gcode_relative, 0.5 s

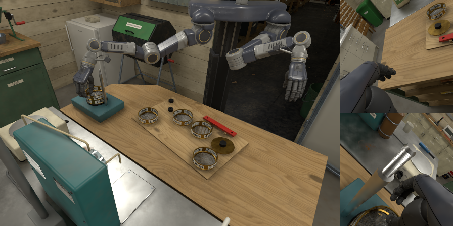R 322 -813 999, 0 -1 -100, 86 -51 1, 26, tips 15 26 124, 24 67 125, 7 68 125, -10 41 66, -22 40 58. L 451 141 1069, 0 0 -100, -94 34 0, 96, tips 15 12 123, 21 -106 124, 4 -106 125, -13 -107 122, -28 -104 102. Base. Camera 1277 -480 1593, -79 7 -61, 7 100 2

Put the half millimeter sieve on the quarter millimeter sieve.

T1 G91 G1 X-47.3 Y51.4 Z29.3 A0.3 B0.3 C-6.6 S26.5
